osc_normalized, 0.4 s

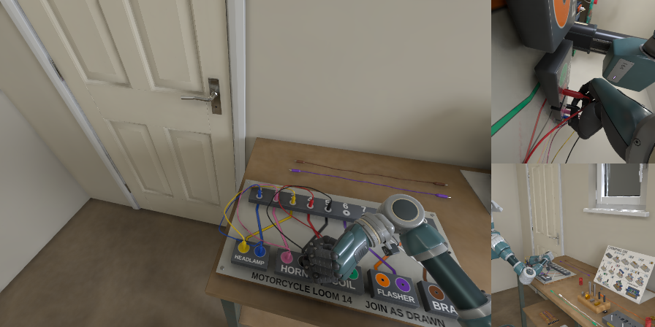R 356 -59 905, 6 88 -48, -99 10 6, 0, tips 15 39 105, 18 57 110, 7 45 62, -10 43 56, -22 42 51. Base. Camera 131 17 1390, 70 18 -69, 24 -97 0

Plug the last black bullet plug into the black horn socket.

[0.008, -0.003, -0.054, 0.002, 0.020, -0.008, 1.00, 0.000, 0.000, 0.000, 0.000, 0.000, 0.000, 0.000, 0.000, 0.000, 0.000, 0.000, 0.000, 0.000, 0.000, 0.000, 0.000, 0.000, 0.000]
